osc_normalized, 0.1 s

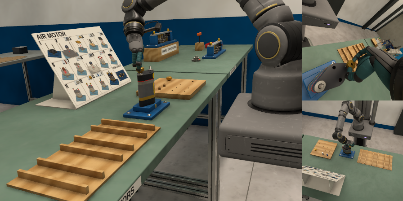R 455 11 137, 0 0 -100, -39 92 0, 11, tips 14 22 91, 15 54 92, 6 37 53. Base. Camera 50 783 306, 41 -86 -29, -91 -42 -5

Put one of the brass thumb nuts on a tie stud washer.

[0.002, -0.002, 0.000, -0.001, 0.002, -0.326, 1.00, 0.000, 0.000, 0.000, 0.000, 0.000, 0.000, 0.000, 0.000, 0.000, 0.000, 0.000, 0.000]
